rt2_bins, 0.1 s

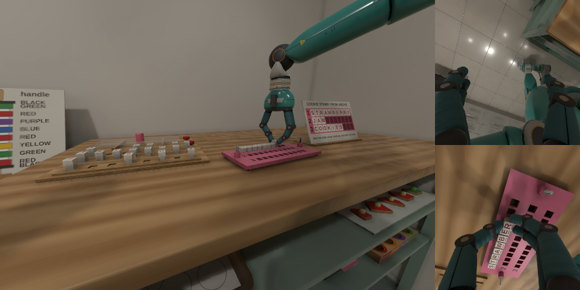R 350 -532 42, -3 1 -100, -100 -2 3, 12, tips 0 -15 145, 12 12 145, -12 15 147. L 289 332 258, 0 0 -100, 0 -100 0, 126, tips 0 75 145, 12 -74 147, -12 -74 147. Base. Head -46 14. Camera 163 -67 136, 68 -70 -24, -72 -70 0

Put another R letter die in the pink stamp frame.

0 128 128 126 128 128 128 255 128 128 128 128 128 128 128 128 128 128 128 128 128 128 128 0 128 128 128 128 128 128 128 128 128 128 128 128 128 128
